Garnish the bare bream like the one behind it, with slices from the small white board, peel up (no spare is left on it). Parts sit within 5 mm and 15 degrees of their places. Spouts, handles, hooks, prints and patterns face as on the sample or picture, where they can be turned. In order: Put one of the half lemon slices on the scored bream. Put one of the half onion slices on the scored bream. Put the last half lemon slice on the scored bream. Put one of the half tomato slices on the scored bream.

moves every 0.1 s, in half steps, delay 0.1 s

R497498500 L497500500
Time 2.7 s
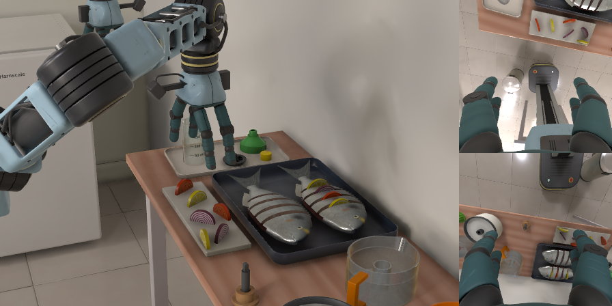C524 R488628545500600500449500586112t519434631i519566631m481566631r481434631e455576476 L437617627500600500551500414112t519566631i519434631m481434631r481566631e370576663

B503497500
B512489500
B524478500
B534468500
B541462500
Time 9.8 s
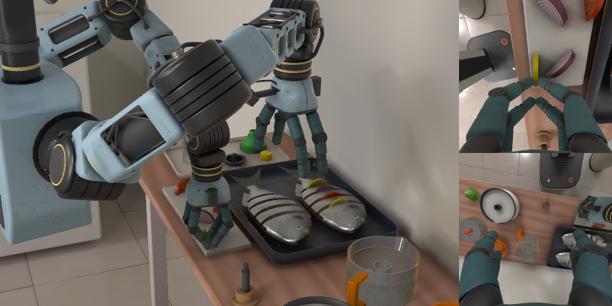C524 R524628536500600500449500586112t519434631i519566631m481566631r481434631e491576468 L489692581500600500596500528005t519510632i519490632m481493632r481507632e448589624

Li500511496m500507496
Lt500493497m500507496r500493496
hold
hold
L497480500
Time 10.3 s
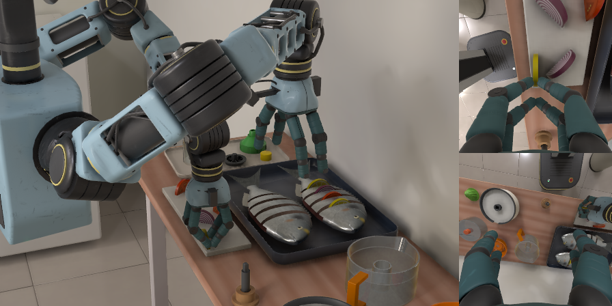C524 R524628536500600500449500586112t519434631i519566631m481566631r481434631e491576468 L489693581500600500596500528002t519509631i519491632m481494630r481506630e448589624

L497462500
L500442503500508500500
L505432504500520500500
L512438510500534500500
L521452515500544500500
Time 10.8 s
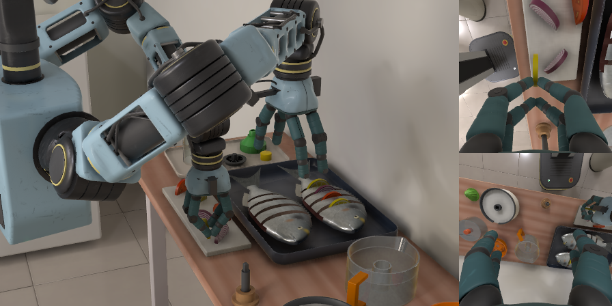C524 R524628536500600500449500586112t519434631i519566631m481566631r481434631e491576468 L490684581500600500597500522002t519509631i519491632m481494630r481506630e445585627

L530470523500548500500
L535486527500550500500
L539494528500552500500
L541498529500552500500
L541500529500552500500
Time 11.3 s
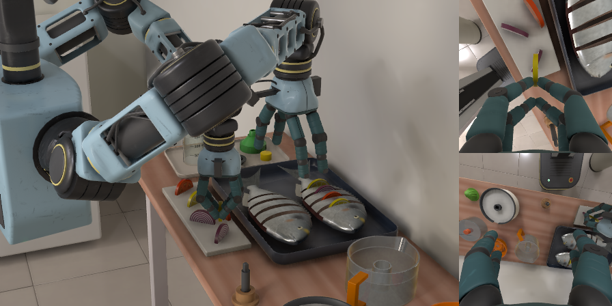C524 R524628537500600500449500586112t519434631i519566631m481566631r481434631e491576468 L497679585500600500599500488002t519509631i519491632m481494630r481506630e445590631

L541500529500552500500
L541500529500552497500
L540500531500552497500
L540500531500552497500
L541498529500552500500
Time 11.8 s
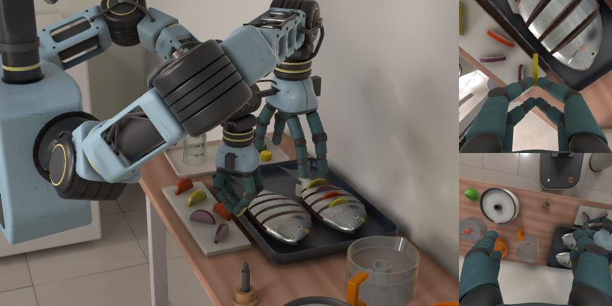C524 R524628536500600500449500586112t519434631i519566631m481566631r481434631e491576468 L505679591500600500588500453002t519509631i519491632m481494630r481506630e447596632

L541498529500550500500
L541498529500550500500
L541498529501552498500
L541500529500552497500
L536500528500552497500
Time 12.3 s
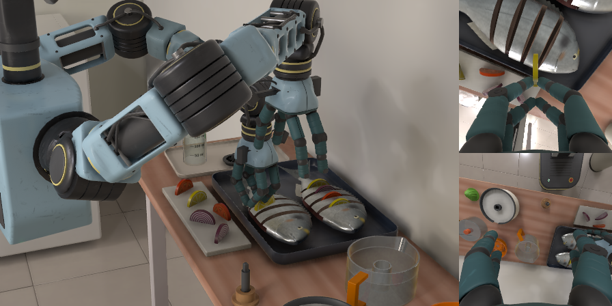C524 R524628536500600500449500586112t519434631i519566631m481566631r481434631e491576468 L515679597499600500566501425002t519509631i519491632m481494630r481506630e450602631

L533502526500550497500
L526510519501546498500
L517518514501538498500
L506520508500524500500
L502514504
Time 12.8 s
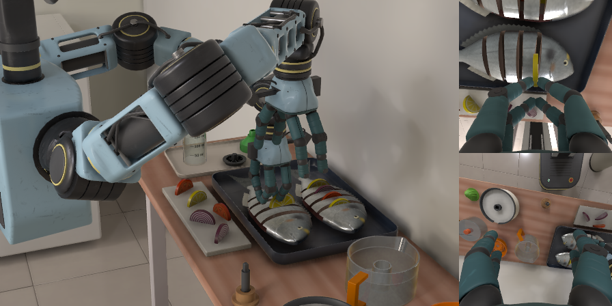C524 R524628536500600500449500586112t519434631i519566631m481566631r481434631e491576468 L521681601500600500539500408002t519509631i519491632m481494630r481506630e452607629

L499508502
hold
L497500500501500498500
hold
Lt500494498i500511495
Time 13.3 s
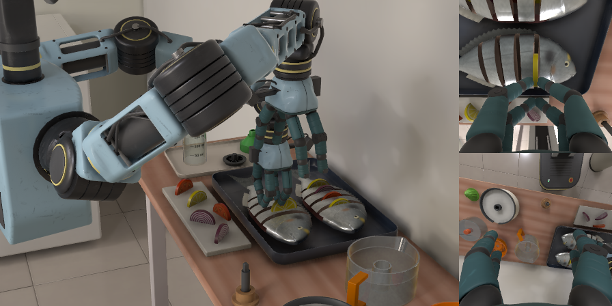C524 R524628536500600500449500586112t519434631i519566631m481566631r481434631e491576468 L521682602500600500536500407002t519509631i519491632m481494630r481506630e452608629

hold
L499502502
L502504501500502500500
L502512501
L502520501
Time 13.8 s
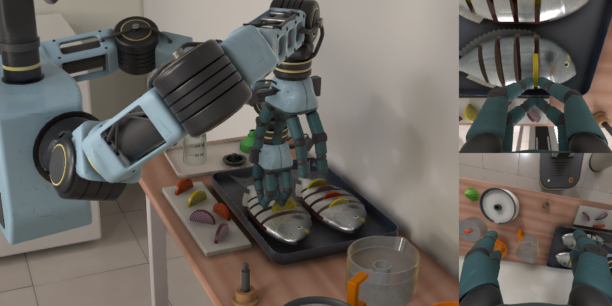C524 R524628536500600500449500586112t519434631i519566631m481566631r481434631e491576468 L522683602500600500535500406002t519510631i519491631m481494630r481506630e452609628

L499526502500502500500
L497526500
L497518500
L497510500
hold
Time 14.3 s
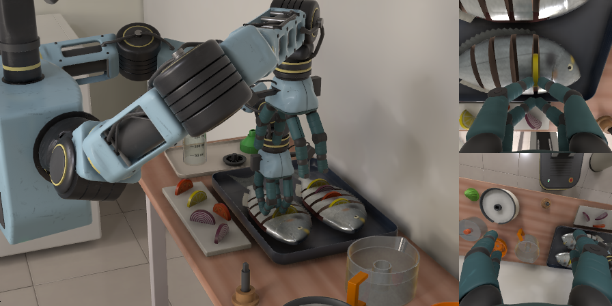C524 R524628536500600500449500586112t519434631i519566631m481566631r481434631e491576468 L522687602499600500534500406002t519510631i519491631m481494630r481506630e453612627

hold
hold
Lt500495498i500508497m500505498r500495498
Lt500498499i500503499m500502499r500498499
Lt500501500i500499500m500499500r500501500
Lt500503500i500497500m500497500r500503500
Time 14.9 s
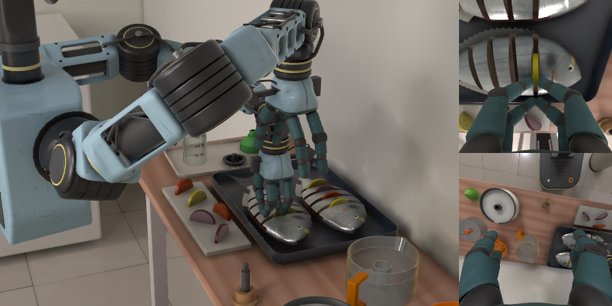C524 R524628536500600500449500586112t519434631i519566631m481566631r481434631e491576468 L522688602500600500534500406003t519510631i519490632m481494630r481507630e453612627

Lt500505500i500495500m500495500r500505500
Lt500506499i500494499m500493500r500507500
Lt500504500m500493501
Lt500501500i500498500
L497496500
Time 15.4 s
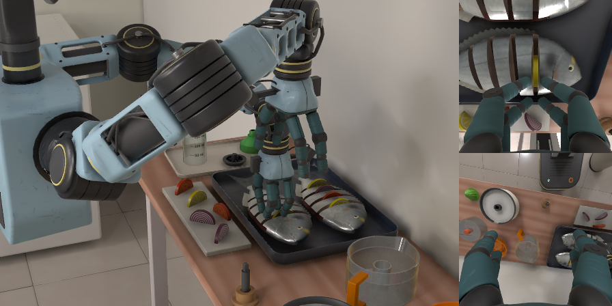C524 R524628536500600500449500586112t519434631i519566631m481566631r481434631e491576468 L522688602500600500534500406016t519516631i519484631m481486631r481514630e453612627

L497484500r500501501
L496472502m500499500
L489462504498508499500
L478460505498518499500r500501500e490466518
L454470511500532500500e475460539
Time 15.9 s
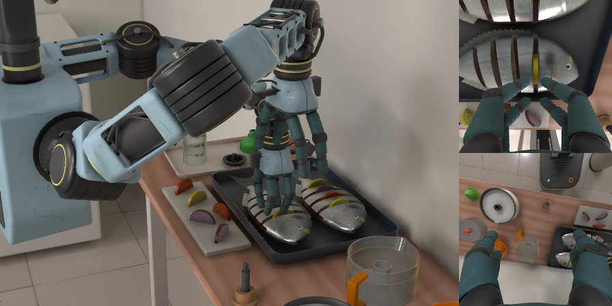C524 R524628536500600500449500586112t519434631i519566631m481566631r481434631e491576468 L521684602500600500533500405015t519516631i519484632m481485631r481515631e452608629

L429482516500540500500
L402492520500546500500
L383498524499548502500
L372500528500548503500
L369500528500548503500
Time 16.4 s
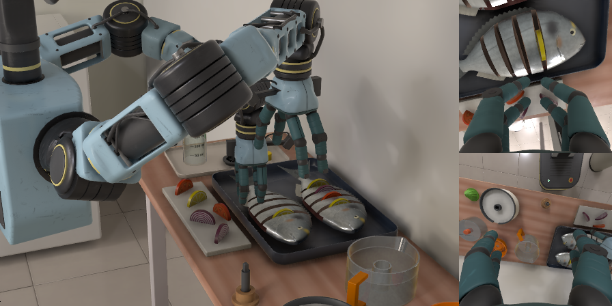C524 R524628537500600500449500586112t519434631i519566631m481566631r481434631e491576468 L506681605501600500504500400015t519516631i519484632m481484631r481516631e441600644

L376500526500548503500
L390500522499548502500
L412510517499542502500
L436520514499534502500
L462522507500522503500
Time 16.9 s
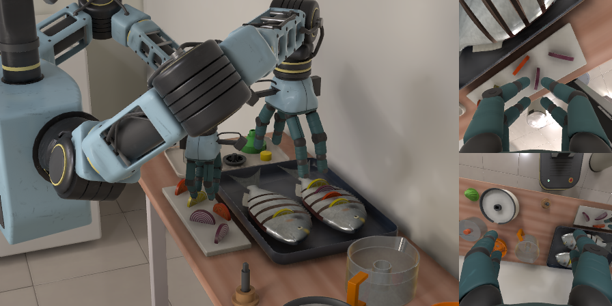C524 R524628537500600500449500586112t519434631i519566631m481566631r481434631e491576468 L484681610501600500473500404015t519516631i519484632m481484631r481516631e428597656

L481518505
hold
hold
hold
hold
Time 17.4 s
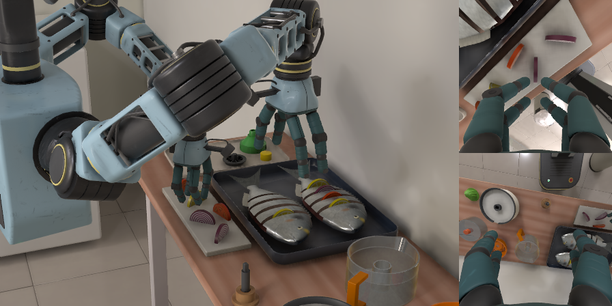C524 R524628537500600500449500586112t519434631i519566631m481566631r481434631e491576468 L480684611500600500466500406015t519516631i519484632m481484631r481516631e427598657

L500520500500502500500
L500540500e515514494
L500548500
L498540499
hold
L497510500
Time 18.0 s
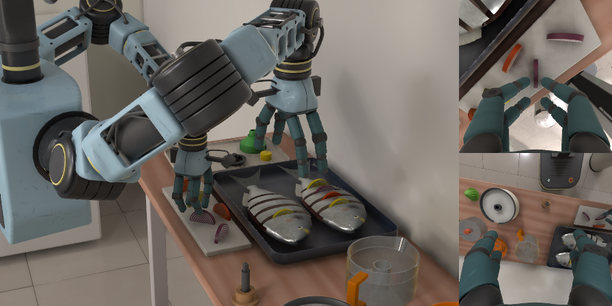C524 R524628537500600500449500586112t519434631i519566631m481566631r481434631e491576468 L481691611499600500465500406015t519516631i519484632m481484631r481516631e430601656

L497502500
Lt500495500i500506500m500505500r500495500
hold
Lt500495500i500506500m500505500r500495500
Lt500495500i500506500m500506500r500495500
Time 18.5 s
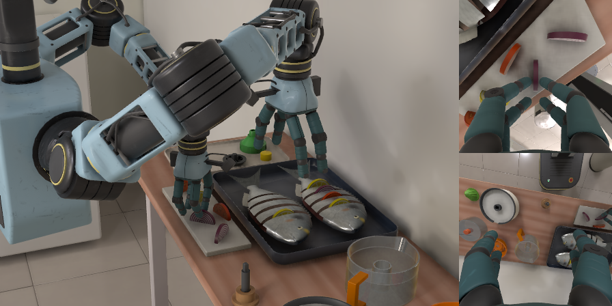C524 R524628537500600500449500586112t519434631i519566631m481566631r481434631e491576468 L481692611499600500465500406007t519512631i519488632m481488631r481512631e430601656

Lt500495500i500506500m500506500r500495500
Lt500500499i500501499m500506500r500495500
Lt500501499r500495500
Lt500495498i500509496m500504498r500496498
Lt500491498i500513496m500508496r500493496
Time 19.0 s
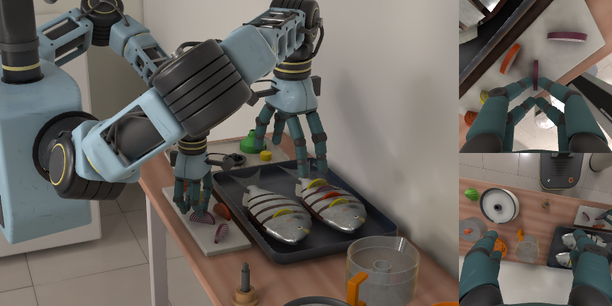C524 R524628537500600500449500586112t519434631i519566631m481566631r481434631e491576468 L481692611500600500465500406005t519511631i519490632m481494632r481507632e430601656

Li500512496r500493496
Lm500507496
Lt500493497
hold
hold
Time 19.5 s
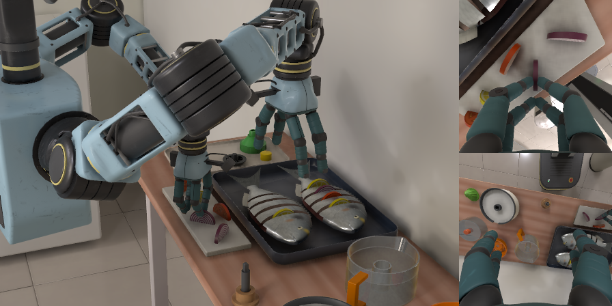C524 R524628537500600500449500586112t519434631i519566631m481566631r481434631e491576468 L481692611500600500465500406002t519509632i519490632m481495631r481507631e430601656

L497482500
L500464500500498500500
L506442502500490500500
L516432503500480500500
L535438508500468500500
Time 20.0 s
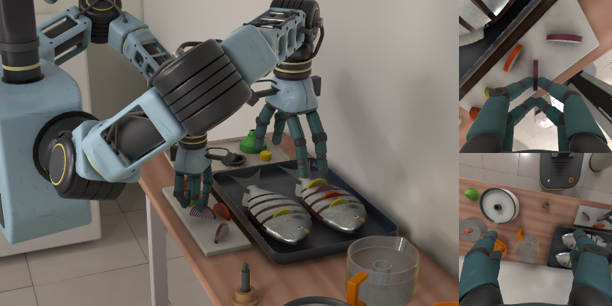C524 R524628537500600500449500586112t519434631i519566631m481566631r481434631e491576468 L481686611500600500467500405002t519509632i519491632m481495630r481507631e428598656

L558450512500460500500
L582470517500454500500
L600486521500452500500
L608496523501452498500e560520451
L611498523501452498500e562526445
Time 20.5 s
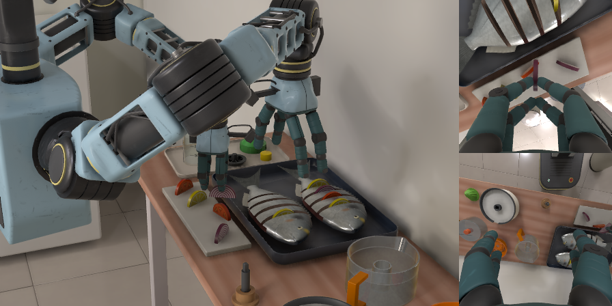C524 R524628537500600500449500586112t519434631i519566631m481566631r481434631e491576468 L496679614499600500496500400002t519509632i519490632m481495630r481507631e435598650

L604498522500452497500e562528442
L593500520500452497500
L572510517501456496500
L551520511503464497500
L529522506503478497500
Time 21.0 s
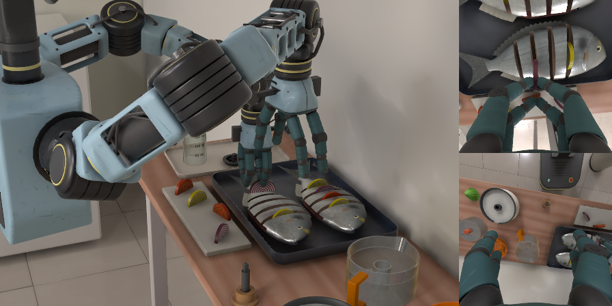C524 R524628536500600500449500586112t519434631i519566631m481566631r481434631e491576467 L515679618499600499528500404002t519509632i519491632m481495630r481507631e445604640

L513516503
L503510503
hold
hold
hold
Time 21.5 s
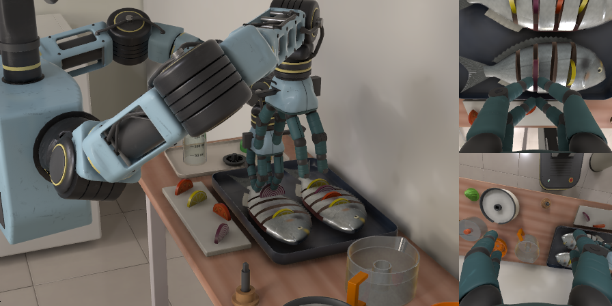C524 R524628536500600500449500586112t519434631i519566631m481566631r481434631e491576467 L518682619500600500535500406002t519509632i519491632m481495630r481507631e447606638

L496502499500498500500
L496508499
L496518499
L497526500
L496530502
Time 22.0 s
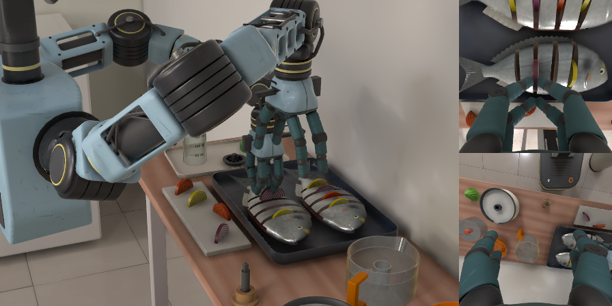C524 R524628536500600500449500586112t519434631i519566631m481566631r481434631e491576467 L518684618500600500536500407002t519509632i519491632m481495630r481507631e447607638

L496528502
hold
L497508500
hold
hold
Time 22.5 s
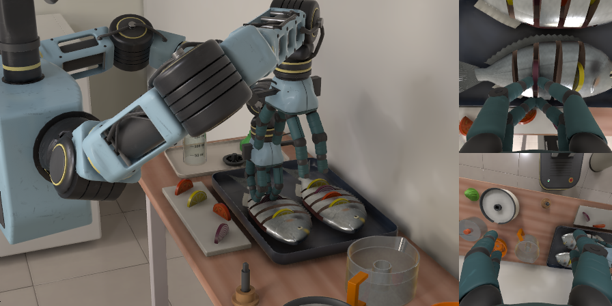C524 R524628536500600500449500586112t519434631i519566631m481566631r481434631e491576467 L518688618500600500536500407002t519509632i519490632m481495630r481507631e448609638

hold
Lt500497499i500506498m500503499r500497499
Lt500500501i500501500m500501500r500501500
Lt500502500i500498500m500498500r500502500
Lt500504500i500496500m500496500r500504500
Lt500508499i500492499m500492500r500507500
Lt500508499i500494498m500492500
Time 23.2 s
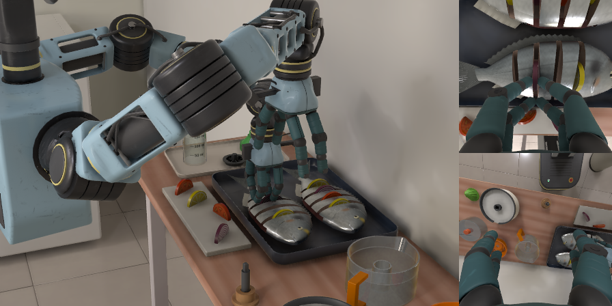C524 R524628536500600500449500586112t519434631i519566631m481566631r481434631e491576467 L518688618500600500536500407008t519512632i519487633m481492631r481510631e448609638

Li500497499
Lt500502499i500500499
L497490500t500499500
L497478500t500498500m500499500r500501500
L493466502500496500500i500501500
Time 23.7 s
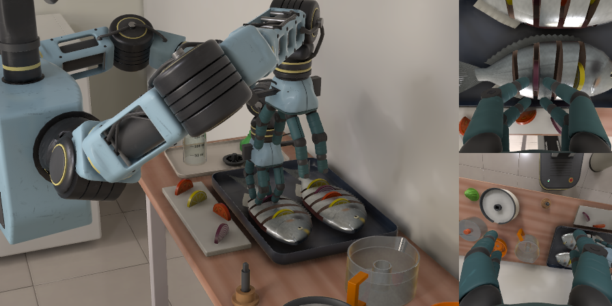C524 R524628536500600500449500586112t519434631i519566631m481566631r481434631e491576467 L518688618500600500536500407018t519518631i519483631m481485631r481515631e447609638

L485458503500490500500
L467464509500484500500t500499500
L444476513498476499500
L418488520500472500500
L397496526500468500500
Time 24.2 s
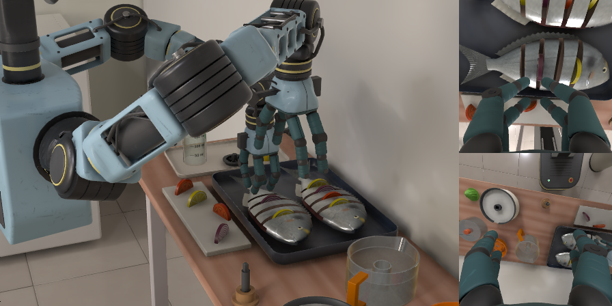C524 R524628536500600500449500586112t519434631i519566631m481566631r481434631e491576467 L513681620500600500545500410016t519516631i519484631m481484631r481516631e442602644

L382498529499468502500
L373498529499468502500e414458561
L377498528499468502500
L386500524499468502500
L404506521499470502500e430496543
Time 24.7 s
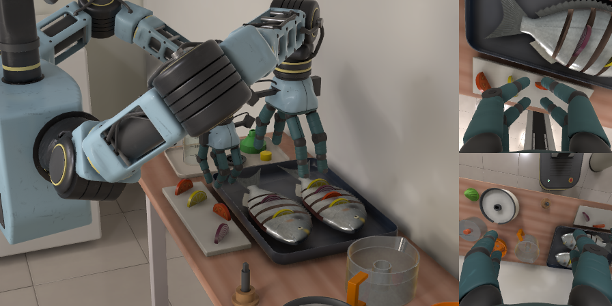C524 R524628537500600500449500586112t519434631i519566631m481566631r481434631e491576467 L490681626501600500563500423015t519516631i519484631m481484631r481516631e425594657

L426516516500474503500e448514537
L451522511500480503500
L474520507
L490512502
L496506499
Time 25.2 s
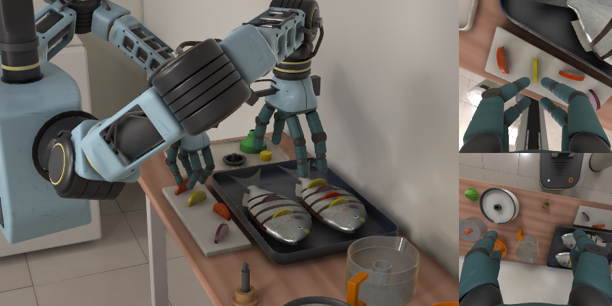C524 R524628537500600500449500586112t519434631i519566631m481566631r481434631e491576468 L478684628500600500574500433015t519516631i519484631m481484631r481516631e417596662

hold
hold
hold
L498520499e505520504
L498538499e509538508
L498546499
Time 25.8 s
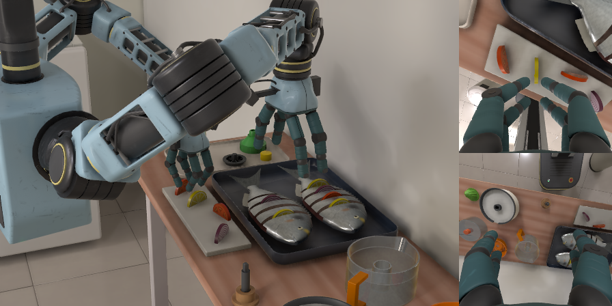C524 R524628537500600500449500586112t519434631i519566631m481566631r481434631e491576468 L478686628500600500574500433015t519516631i519484631m481484631r481516631e418598662

L500538500
L497524500
hold
hold
Lt500496500i500505500m500505500r500495500
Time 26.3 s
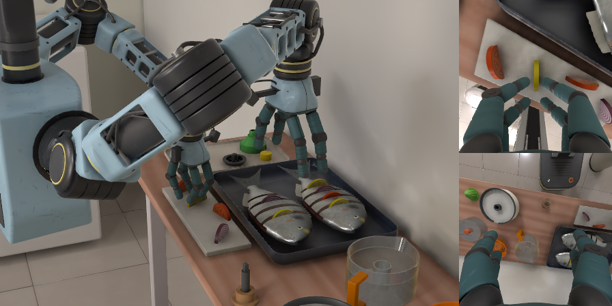C524 R524628537500600500449500586112t519434631i519566631m481566631r481434631e491576468 L478692628500600500574500433015t519516631i519484631m481484631r481516631e419602663

hold
Lt500496500i500506500r500495500
Lt500496500i500506500m500505500r500495500
Lt500496500i500506500m500505500r500495500
Lt500501500i500501500r500495500
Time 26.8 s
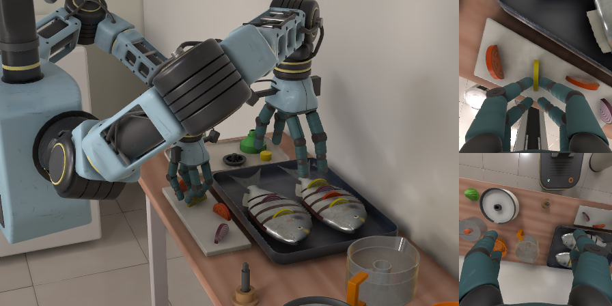C524 R524628537500600500449500586112t519434631i519566631m481566631r481434631e491576468 L478692628500600500574500433005t519511631i519490632m481490631r481510631e419602663

Lt500501500m500505500r500495500
Lt500496498i500506497m500503498r500497498
Lt500492497i500511495m500507496r500493496
Li500510496
Lt500494498
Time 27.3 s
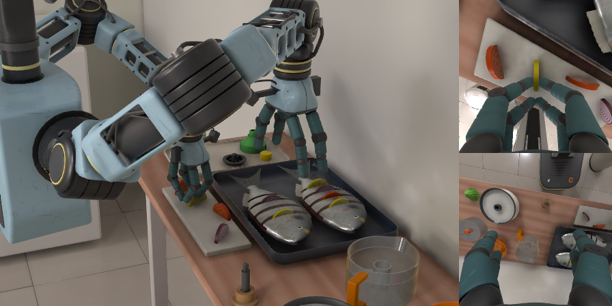C524 R524628537500600500449500586112t519434631i519566631m481566631r481434631e491576468 L478692628500600500574500433003t519510631i519491631m481494630r481506630e419602663

Li500510496
hold
hold
L500482500
L500462500500502500500
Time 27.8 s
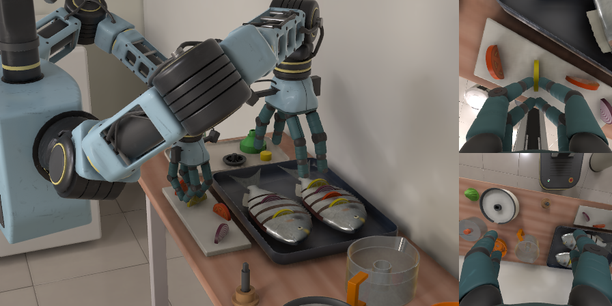C524 R524628537500600500449500586112t519434631i519566631m481566631r481434631e491576468 L478692628500600500574500433003t519510631i519491631m481494630r481506630e419602663

L506442500500506500500
L514432499500514500500
L535436498500520500500
L558450496500526500500
L582470496500530500500
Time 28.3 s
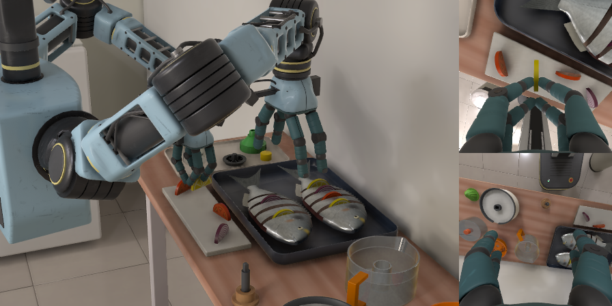C524 R524628537500600500449500586112t519434631i519566631m481566631r481434631e491576468 L483680628500600500568500426003t519510631i519491631m481494630r481506630e420598662

L600486496500532500500
L609496495500532500500
L610498496500532497500
L603498495500532497500
L592500496500532497500
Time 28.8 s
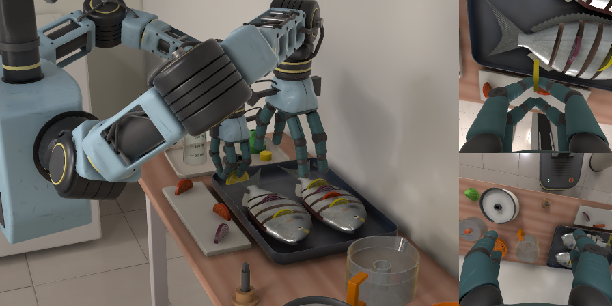C524 R524628537500600500449500586112t519434631i519566631m481566631r481434631e491576468 L504678627499600500549500413003t519510631i519491631m481494630r481506630e435603652

L571510497500528497500
L551520496500524497500
L528522498
L513518500
L502510501501502498500
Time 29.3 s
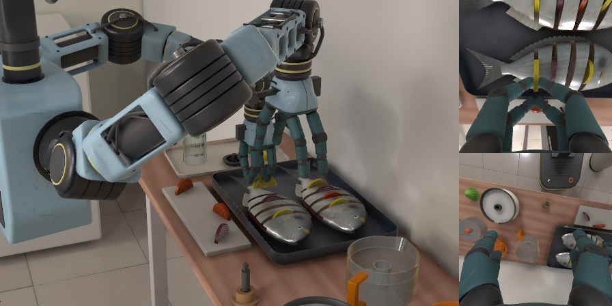C524 R524628536500600500449500586112t519434631i519566631m481566631r481434631e491576467 L515681626499600499536500407003t519510631i519491631m481494630r481506630e443608645

hold
hold
hold
L497502503
L497508503
L496520502
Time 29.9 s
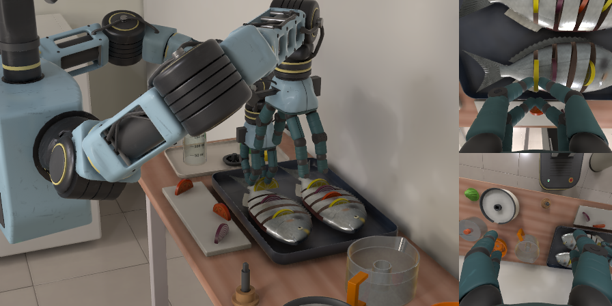C524 R524628536500600500449500586112t519434631i519566631m481566631r481434631e491576467 L515682627500600500536500407003t519510631i519491631m481494630r481506630e443609645

L497530500
L497534500
L497530500
L497520500
hold
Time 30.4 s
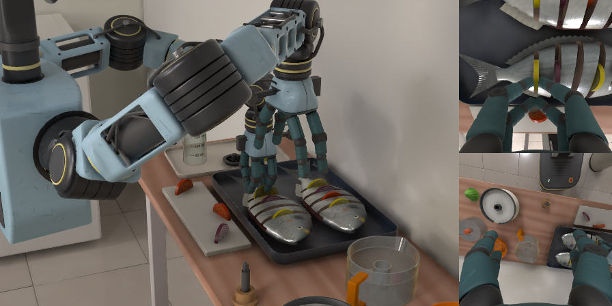C524 R524628536500600500449500586112t519434631i519566631m481566631r481434631e491576467 L515688627499600500536500407003t519510631i519491631m481494630r481506630e444612644

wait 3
Lt500497499i500505498m500503499r500497499
Lt500499500i500499500m500499500r500499500
Lt500502500i500498500m500498500r500502500
Lt500504500i500496500m500496500r500504500
Lt500506500i500494500m500494500r500508500
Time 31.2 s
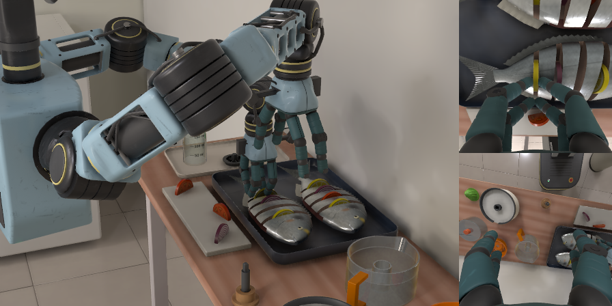C524 R524628536500600500449500586112t519434631i519566631m481566631r481434631e491576467 L515689627500600500536500407007t519512631i519489632m481491630r481508630e444612644

Lm500494500
Lt500502500m500495501r500506501
Li500499500
L497492500i500500499
L497478500m500499500r500501500
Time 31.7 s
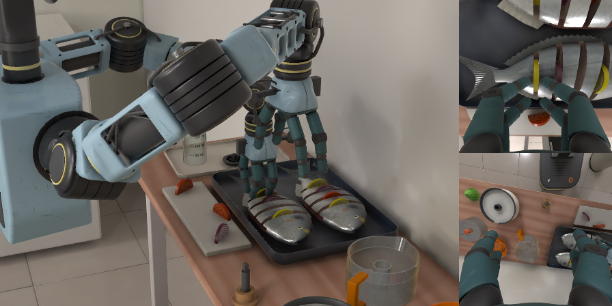C524 R524628536500600500449500586112t519434631i519566631m481566631r481434631e491576467 L515689627500600500536500407016t519516631i519484632m481485631r481515631e444612644

L492466504500496500500
L483458504500490500500e487470510
L463462513500480500500
L438472521500472500500
L409484533500466500500
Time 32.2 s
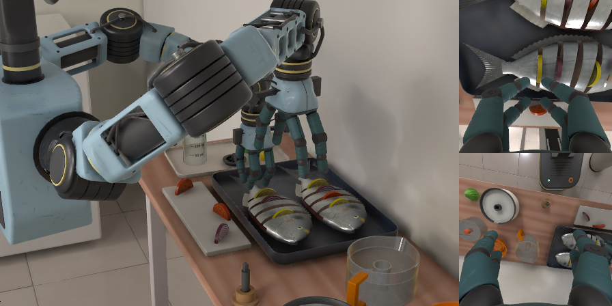C524 R525628536500600500449500586112t519434631i519566631m481566631r481434631e491576467 L511682628500600500544500410016t519516631i519484631m481485631r481516631e439606648

L384492541500464500500
L366496547500464500500
L359498549499462502500
L362500546499462502500e383482558
L373500542499462502500e392488545
